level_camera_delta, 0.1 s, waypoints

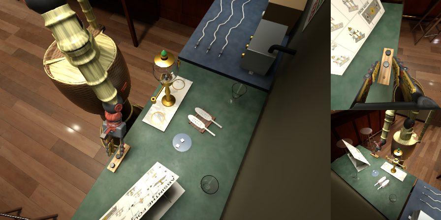R -297 924 240, -15 86 -49, -96 0 29, 41. Base. Camera 1862, -6 89 45, 100 6 0

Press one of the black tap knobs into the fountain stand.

R499512497500498500495
